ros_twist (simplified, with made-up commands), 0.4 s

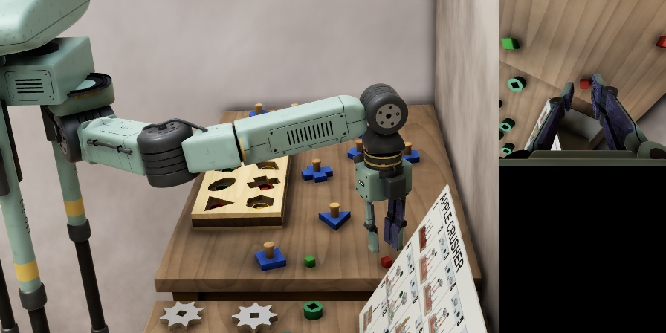R 826 -202 54, -1 1 -100, 86 52 0, 27. Base. Camera 830 -1421 751, -17 90 -41, 99 15 -8

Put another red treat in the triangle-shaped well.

twist: {linear: {x: 0.007, y: -0.005, z: -0.005}, angular: {x: -0.01, y: 0.02, z: 0.02}}
gripper: {position: 0.027}
cmd_vel: {linear: {x: 0.000, y: 0.000}, angular: {z: 0.000}}
